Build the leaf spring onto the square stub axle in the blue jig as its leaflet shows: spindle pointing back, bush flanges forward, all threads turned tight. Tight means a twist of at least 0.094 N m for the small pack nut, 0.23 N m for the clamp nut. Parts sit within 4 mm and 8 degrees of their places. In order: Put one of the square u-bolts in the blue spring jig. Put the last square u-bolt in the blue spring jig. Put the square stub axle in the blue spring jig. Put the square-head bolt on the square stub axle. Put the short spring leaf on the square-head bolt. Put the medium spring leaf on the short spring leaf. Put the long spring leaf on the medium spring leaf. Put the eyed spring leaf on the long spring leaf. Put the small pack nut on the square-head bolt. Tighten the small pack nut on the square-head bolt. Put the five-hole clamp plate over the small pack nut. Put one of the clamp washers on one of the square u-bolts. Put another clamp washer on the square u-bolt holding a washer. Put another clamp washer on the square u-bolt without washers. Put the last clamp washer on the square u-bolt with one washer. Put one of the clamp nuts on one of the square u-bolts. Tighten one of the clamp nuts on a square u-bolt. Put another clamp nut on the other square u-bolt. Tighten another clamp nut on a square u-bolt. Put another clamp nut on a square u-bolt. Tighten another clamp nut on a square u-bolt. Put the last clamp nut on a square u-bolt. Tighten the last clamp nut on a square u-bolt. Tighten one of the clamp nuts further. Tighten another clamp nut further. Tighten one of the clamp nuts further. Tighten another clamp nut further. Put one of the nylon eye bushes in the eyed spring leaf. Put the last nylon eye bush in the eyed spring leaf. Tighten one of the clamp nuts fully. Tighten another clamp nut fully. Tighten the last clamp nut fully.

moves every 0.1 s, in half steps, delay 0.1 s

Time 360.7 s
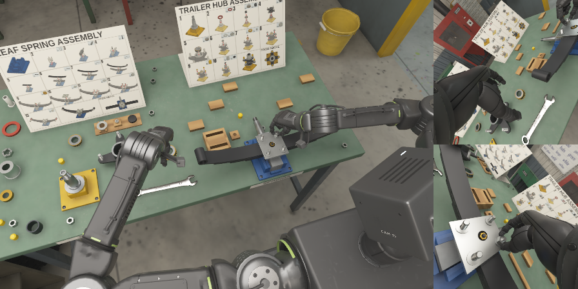C561 R557719382495600504426493566002t505529605i519550606m506538561r492535555l482534550e653671367 L472689348501600500486500401045t513500604i513421606m506463562r492466555l482467550e448657255

Rt509506498i496495498
Rt508507498i497494498
hold
Rt503499500i499502500
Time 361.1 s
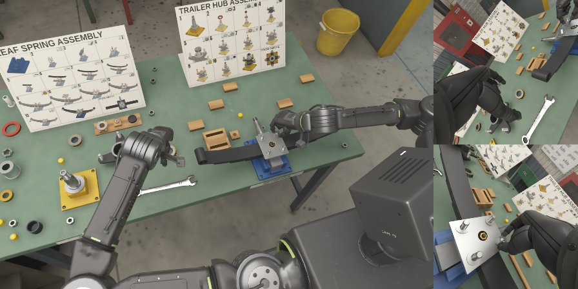C561 R557719382495600504426493566005t512527605i513552606m506538561r492535555l482534550e653672367 L472689348501600500486500401045t513500604i513421606m506463562r492466555l482467550e448657255

Rt502496500i499505500
Rt501496500
Rt496497500i503503500
Rt490501500i509499500
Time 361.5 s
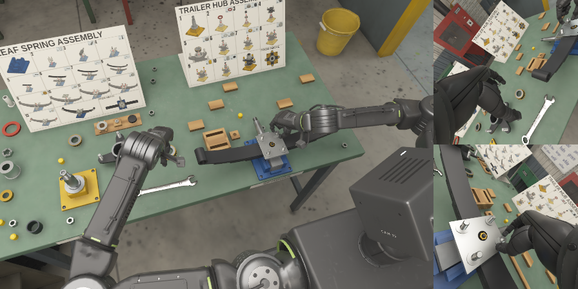C561 R557719382495600504426493566011t514524605i512556606m506538561r492535555l482534550e653671367 L472689348501600500486500401045t513500604i513421606m506463562r492466555l482467550e448657255

Rt487504500i512496500
Rt490507500i510494500
R503500499t497507499i504493499
Rt503509499i498492499
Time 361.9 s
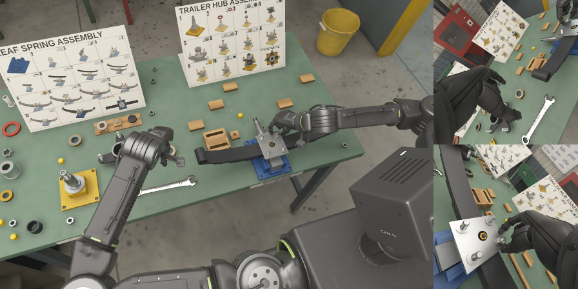C561 R557719382495600504426493566005t500527605i525552606m506538561r492535555l482534550e653671367 L472689348501600500486500401045t513500604i513421606m506463562r492466555l482467550e448657255

Rt507509499i495491498
Rt507505500i495494499
Ri497496499
Rt507504499i497496498
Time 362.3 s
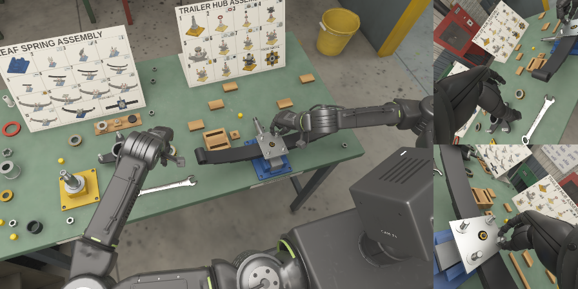C561 R557719382495600504426493566000t502532605i522548606m506538561r492535555l482534550e653672366 L472689348501600500486500401045t513500604i513421606m506463562r492466555l482467550e448657255

Rt507504499i496496498
Rt508504498i495496498
Rt509505498i495496498
Rt509506498i496495498
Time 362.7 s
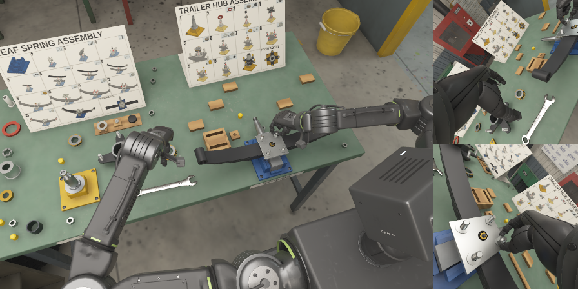C561 R557719382495600504426493566003t506529605i518551606m506538561r492535555l482534550e653672367 L472689348501600500486500401045t513500604i513421606m506463562r492466555l482467550e448657255

Rt508507498i497494498
Rt507507498
Rt504500500i498501500
Rt503497500i499504500
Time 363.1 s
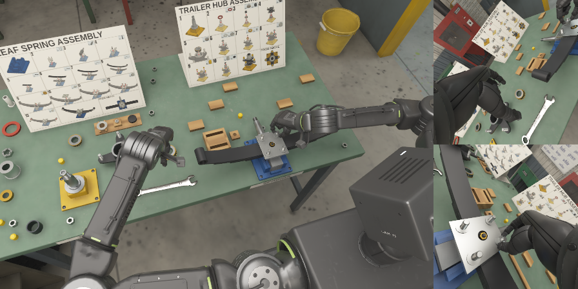C561 R557719382495600504426493566005t512527605i513552606m506538561r492535555l482534550e653672367 L472689348501600500486500401045t513500604i513421606m506463562r492466555l482467550e448657255

Rt502496500i499505500
Rt498497500i501503500
Rt492499500i506501500
Rt488503500i511497500
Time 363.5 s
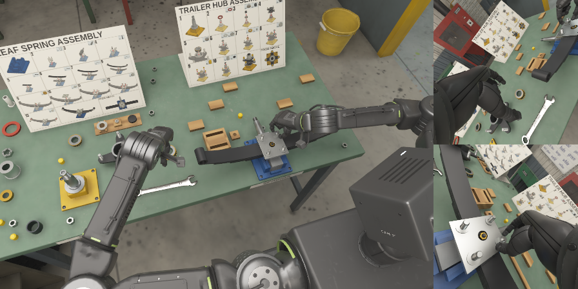C561 R557719382495600504426493566011t514524605i513557606m506538561r492535555l482534550e653672366 L472689348501600500486500401045t513500604i513421606m506463562r492466555l482467550e448657255

Rt488506500i512495500
Rt493507499i506494499
Rt500508499i500493499
Rt506509499i496491498
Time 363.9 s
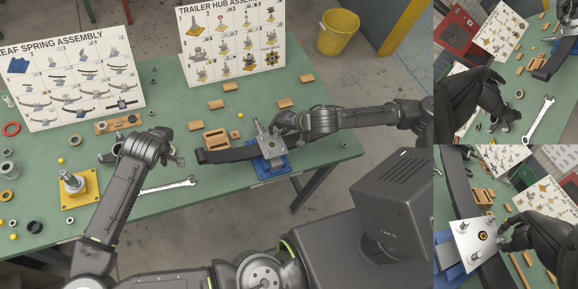C561 R557719382495600504426493566003t500529605i525551606m506538561r492535555l482534550e653672367 L472689348501600500486500401045t513500604i513421606m506463562r492466555l482467550e448657255

Rt507508499i495492498
Rt507504500i497495499
Ri497496499
Rt508503499i497496498
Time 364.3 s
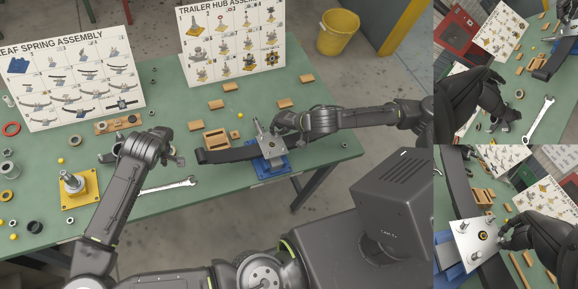C561 R557719382495600504426493566000t503532605i522548606m506538561r492535555l482534550e653672366 L472689348501600500486500401045t513500604i513421606m506463562r492466555l482467550e448657255

Rt508504499i495496498
Rt509504498i495496498
Rt509505498i495495498
Rt509506498i496495498
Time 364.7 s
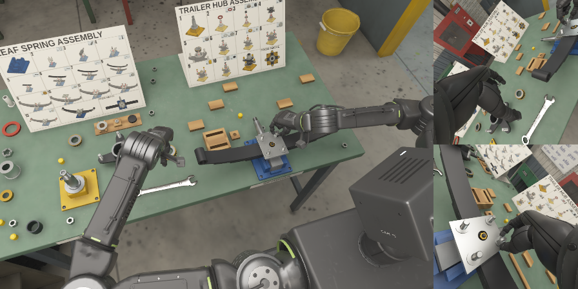C561 R557719382495600504426493566003t507528605i517551606m506538561r492535555l482534550e653672367 L472689348501600500486500401045t513500604i513421606m506463562r492466555l482467550e448657255

hold
Rt506508498
Rt503498500i499502500
Rt503496500i499505500
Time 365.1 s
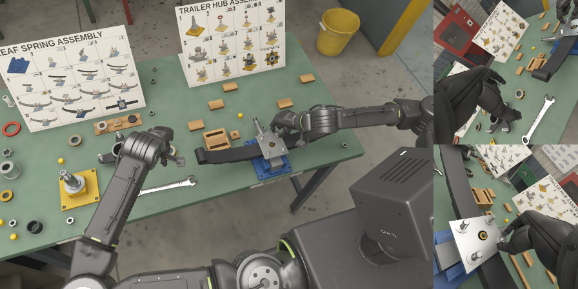C561 R557719382495600504426493566005t512527605i513552606m506538561r492535555l482534550e653672366 L472689348501600500486500401045t513500604i513421606m506463562r492466555l482467550e448657255

Rt500496500
Rt495498500i504503500
Rt489501500i509499500
Rt487505500i512495500
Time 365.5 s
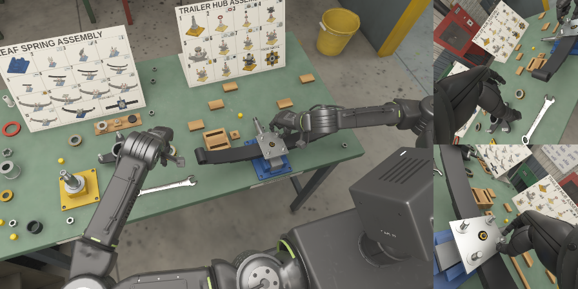C561 R557719382495600504426493566011t511523605i515557606m506538561r492535555l482534550e653672367 L472689348501600500486500401045t513500604i513421606m506463562r492466555l482467550e448657255

Rt491507500i509494500
Rt498508499i503493499
Rt504509499i497492499
Rt507508499i495491498
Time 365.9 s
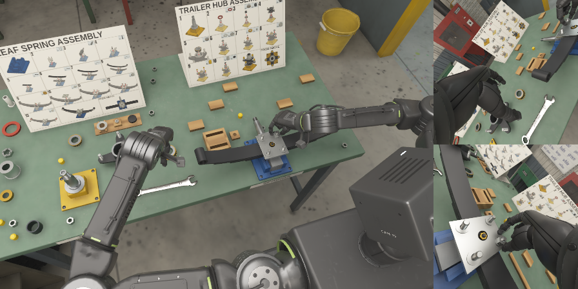C561 R557719382495600504426493566001t501530605i525550605m506538561r492535555l482534550e653672367 L472689348501600500486500401045t513500604i513421606m506463562r492466555l482467550e448657255

Rt507504500i496495499
R501500498
Rt507503499i496496498e495492503
Rt508504499
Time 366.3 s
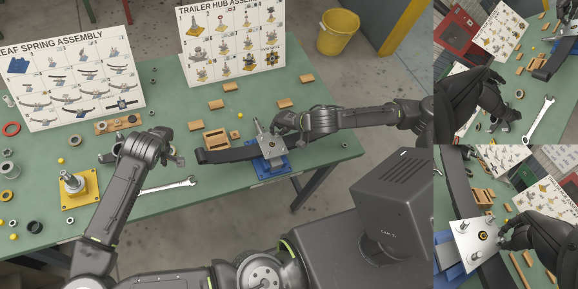C561 R557719382495600504426493566000t503531605i522548606m506538561r492535555l482534550e653672367 L472689348501600500486500401045t513500604i513421606m506463562r492466555l482467550e448657255

Rt509504498i495497498
Rt509505498i495496498
Rt509506498i495495498
Rt508507498
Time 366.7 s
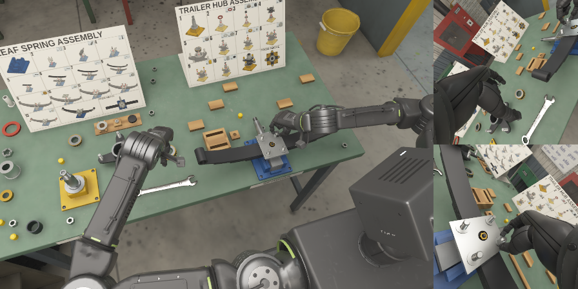C561 R557719382495600504426493566003t507528605i517551605m506538561r492535555l482534550e652670367 L472689348501600500486500401045t513500604i513421606m506463562r492466555l482467550e448657255

R503498499t507508498i499494499
Rt504500500i499502500
Rt503497500i499504500
Rt502496500i499505500
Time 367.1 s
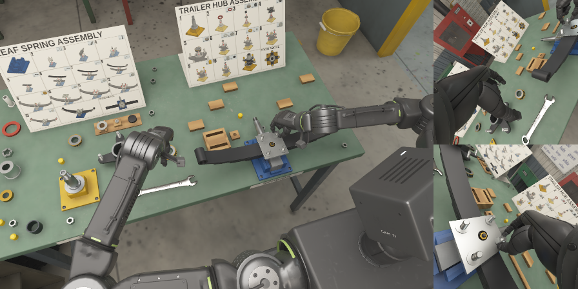C561 R557719382495600504426493566005t512527605i513553606m506538561r492535555l482534550e653670367 L472689348501600500486500401045t513500604i513421606m506463562r492466555l482467550e448657255

Rt497497500i502503500
Rt491500500i507500500
Rt487504500i511496500
Rt489506500i511495500
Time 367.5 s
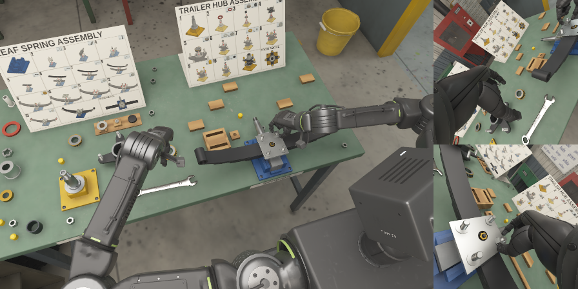C561 R557719382495600504426493566011t508524605i517556606m506538561r492535555l482534550e653670367 L472689348501600500486500401045t513500604i513421606m506463562r492466555l482467550e448657255

Rt495507500i505494500
Rt502508499i499493499
Rt506509499i495491498
Rt508506499
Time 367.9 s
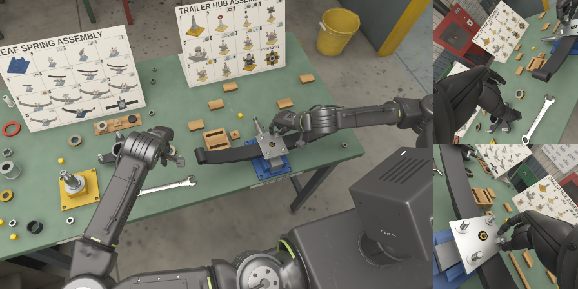C561 R557719382495600504426493566000t501531605i523549606m506538561r492535555l482534550e653670367 L472689348501600500486500401045t513500604i513421606m506463562r492466555l482467550e448657255

Ri497495499
Ri497496499
Rt507504499i496496498
Rt508504499i496496498
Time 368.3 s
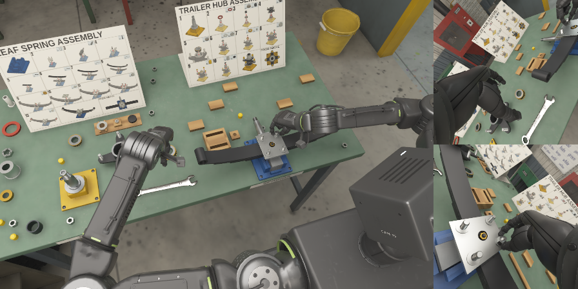C561 R557719382495600504426493566000t504530605i521549606m506538561r492535555l482534550e653670367 L472689348501600500486500401045t513500604i513421606m506463562r492466555l482467550e448657255

Rt509505499i496496498
Rt509506498i496495498
Rt508507498i496494498
Rt507507497
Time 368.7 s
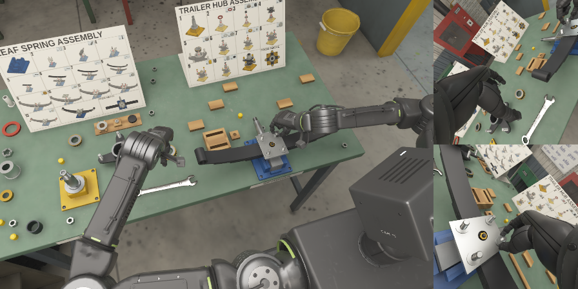C561 R557719382495600504426493566004t508528605i517552606m506538561r492535555l482534550e653670367 L472689348501600500486500401045t513500604i513421606m506463562r492466555l482467550e448657255

Rt504500500i498500500
Rt503497500i499503500
Rt502496500i499505500
Rt500497500i501504500
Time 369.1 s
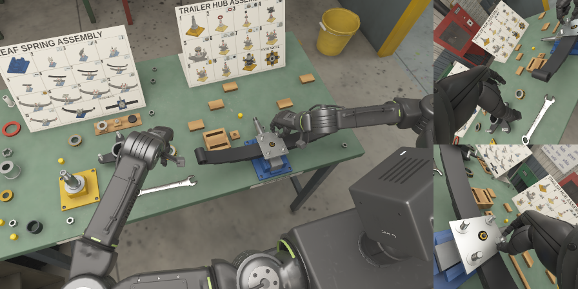C561 R557719382495600504426493566007t512526605i513554606m506538561r492535555l482534550e653670367 L472689348501600500486500401045t513500604i513421606m506463562r492466555l482467550e448657255

Rt494499500i506502500
Rt489502500i510498500
Rt487505500i511495500
Rt492507499i507494499
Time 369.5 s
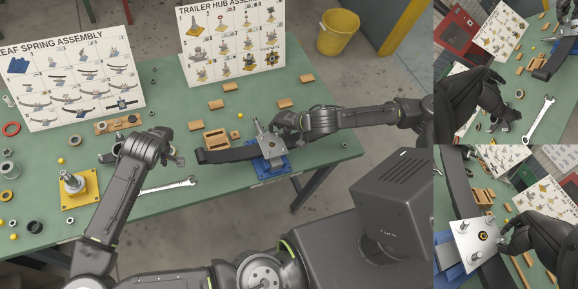C561 R557719382495600504426493566010t506524605i520556606m506538561r492535555l482534550e653670367 L472689348501600500486500401045t513500604i513421606m506463562r492466555l482467550e448657255

Rt499508499i501493499
Rt505509499i496491498
Rt507508499i495491498
Rt507505500i496495499
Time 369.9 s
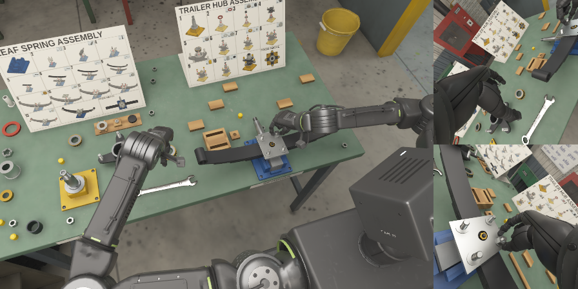C561 R557719382495600504426493566000t502531605i523548605m506538561r492535555l482534550e653670367 L472689348501600500486500401045t513500604i513421606m506463562r492466555l482467550e448657255

Rt507504500i497496499
Rt508504499
Rt508504499i496496498
Rt509505498i496496498
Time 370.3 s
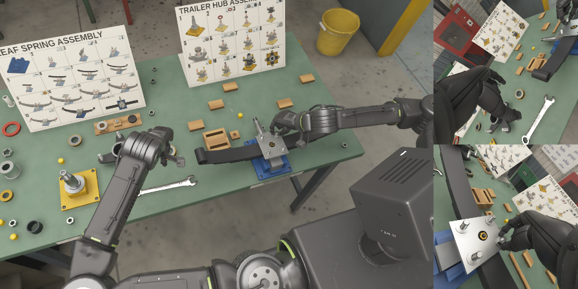C561 R557719382495600504426493566001t504530605i521549606m506538561r492535555l482534550e653670367 L472689348501600500486500401045t513500604i513421606m506463562r492466555l482467550e448657255

Rt509505498i495496498
Rt509506498i496495498
Rt508507498i497494498
hold
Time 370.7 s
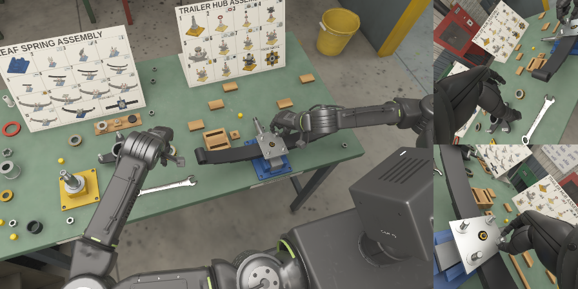C561 R557719382495600504426493566005t510527605i515552606m506538561r492535555l482534550e653670367 L472689348501600500486500401045t513500604i513421606m506463562r492466555l482467550e448657255

Rt503499500i498502500
Rt502496500i499505500
hold
Rt496497500i503503500
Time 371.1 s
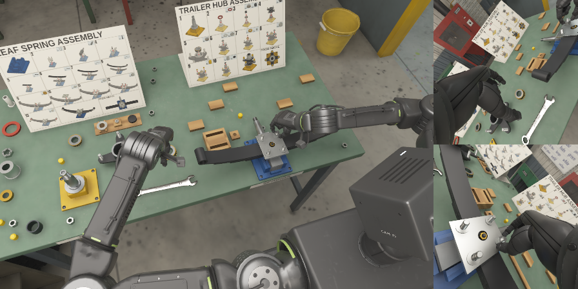C561 R557719382495600504426493566009t513525605i513555606m506538561r492535555l482534550e653670367 L472689348501600500486500401045t513500604i513421606m506463562r492466555l482467550e448657255

Rt491501500i509500500
R503500499t487504500i512496500
Rt490507500i510494500
Rt496507499i504493499
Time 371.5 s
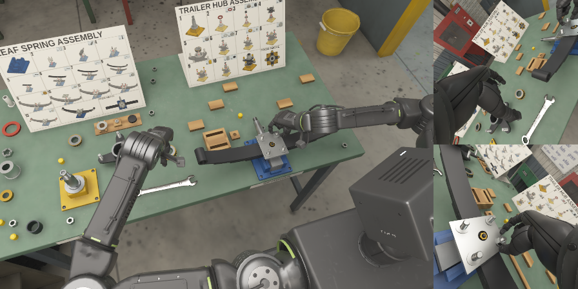C561 R557719382495600504426493566008t503525605i523555606m506538561r492535555l482534550e653670367 L472689348501600500486500401045t513500604i513421606m506463562r492466555l482467550e448657255

Rt503509499i498492499
Rt507509499i495491498
Rt507505500i495494499
Rt507504500
